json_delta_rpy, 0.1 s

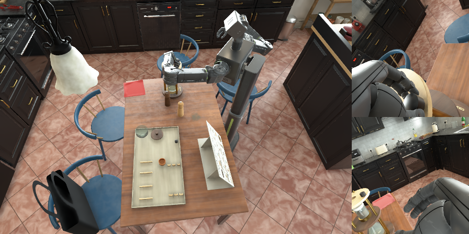R 301 -342 448, 8 86 -50, 100 -9 0, 27, tips 13 20 105, 18 59 106, 3 59 106, -11 60 102, -23 61 92. L 460 104 349, 1 2 -100, -13 99 2, 18, tips 13 -25 104, 20 -55 105, 5 -56 105, -8 -35 48, -18 -35 43. Base. Camera -268 1220 1516, 32 -49 -81, -84 -55 0

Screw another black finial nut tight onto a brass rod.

{"left": {"rotation": {"roll": -0.1, "pitch": 0.0, "yaw": -11.3}, "grip": 0.03, "thumb": {"thumb_x": 0.2, "thumb_y": 1.0, "thumb_z": 0.4}}}
